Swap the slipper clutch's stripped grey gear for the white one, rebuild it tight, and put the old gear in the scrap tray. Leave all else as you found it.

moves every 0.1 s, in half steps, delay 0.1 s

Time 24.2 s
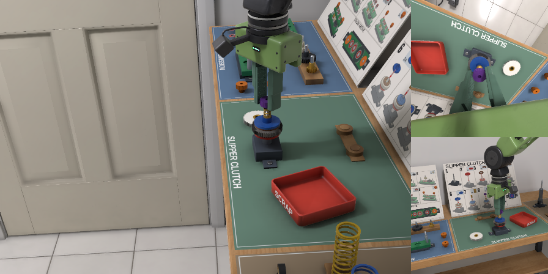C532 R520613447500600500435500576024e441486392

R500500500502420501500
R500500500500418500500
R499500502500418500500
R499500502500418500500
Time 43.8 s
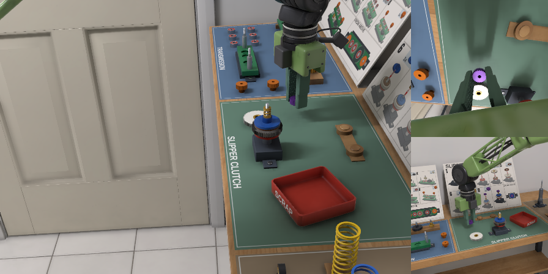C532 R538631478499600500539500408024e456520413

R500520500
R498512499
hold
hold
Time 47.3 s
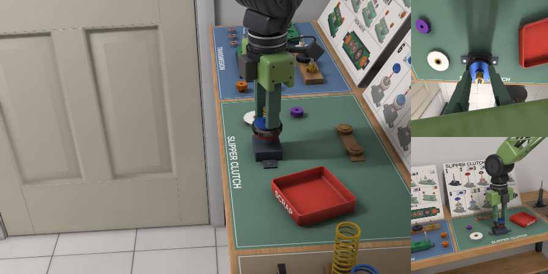C532 R520620447500600500531500405035e443489393

R500500500500500500474
hold
hold
hold
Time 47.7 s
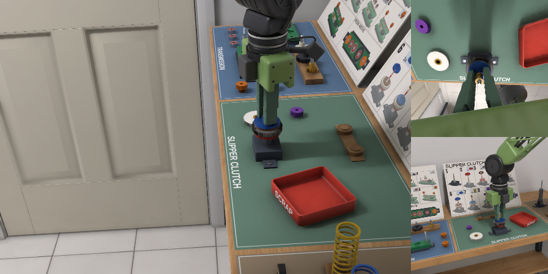C532 R520620447500600500531500405017e443489393

hold
hold
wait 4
R500482500
R500462500
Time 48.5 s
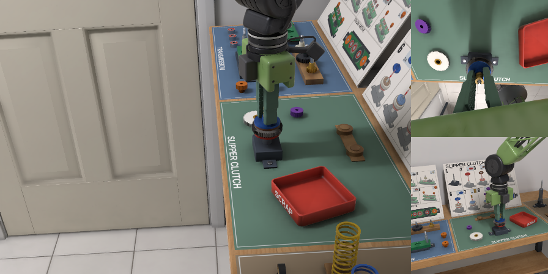C532 R520619447500600500531500405016e443488393

R500446500
R504446500
R526458493
R553476483
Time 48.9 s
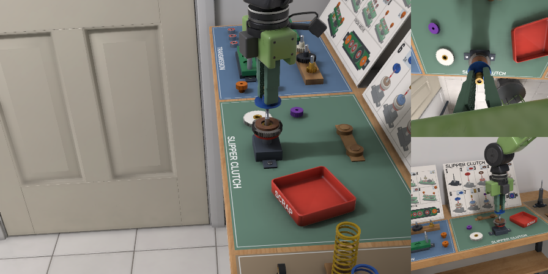C532 R521609447500600500531500405016e440484391

R578506476
R588536474
R578570478
R557588483
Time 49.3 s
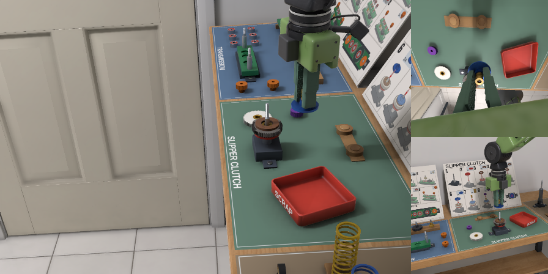C532 R539615441499600500531500405016e453496389

R534592490
R516588494
R505564498
R500540500
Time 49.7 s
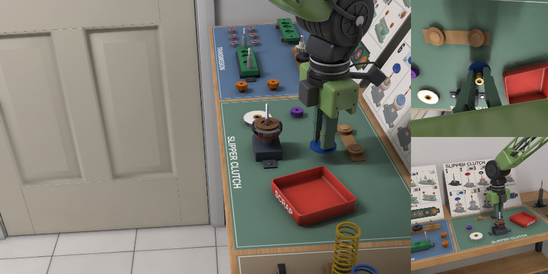C532 R544632440500600500531500405016e460505391

R500520500
R500512500
R500506500
hold
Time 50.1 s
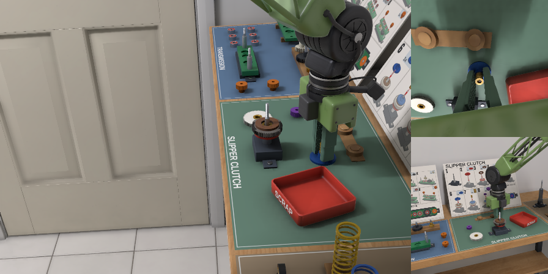C532 R544636440500600500531500405016e461508392

hold
R500500500500500500510
R500500500500500500507
hold
hold
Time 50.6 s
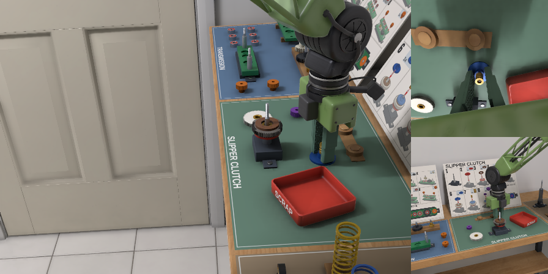C532 R544636440500600500531500405023e461508392

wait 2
R500472500
R497440501500500500540
R490418502500500500540
R481418506500498500540
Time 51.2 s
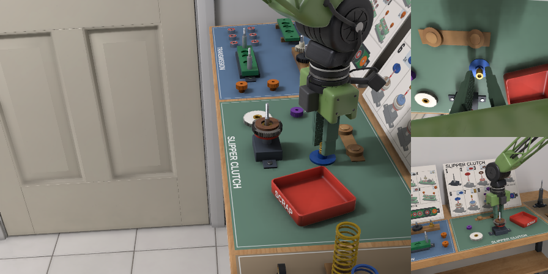C532 R544630440500600500531500405026e459505391

R461422512500494500530
R442428519499492502500
R427444522499492502500
R422464524500494500500
